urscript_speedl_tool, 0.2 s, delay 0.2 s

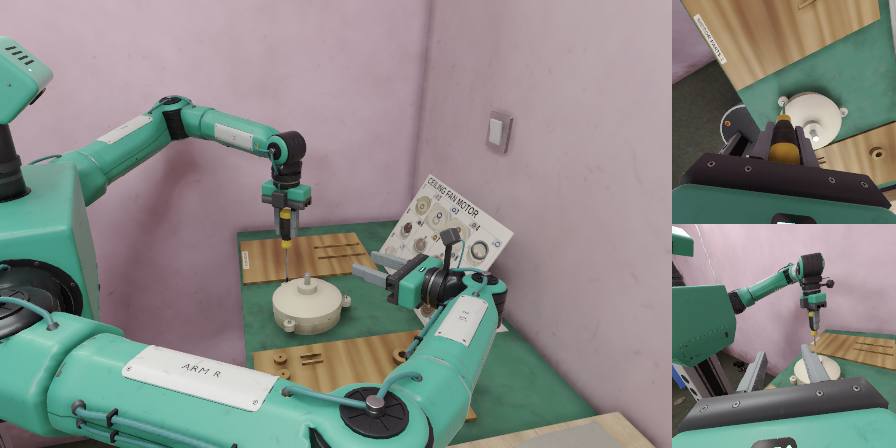R 68 388 693, -80 3 60, 60 0 80, 50. L -110 456 972, -1 100 0, 93 1 -38, 29. Base. Camera 651, 1 41 91, 100 -2 0

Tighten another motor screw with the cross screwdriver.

speedl(in_tool([0.000, 0.000, 0.000, 0.00, 0.00, 0.00]), a=5) # right
rq_move(138) # right
speedl(in_tool([0.003, 0.001, -0.005, -0.01, 0.00, -2.05]), a=5) # left
rq_move(211) # left
set_base([0.000, 0.000, 0.00])
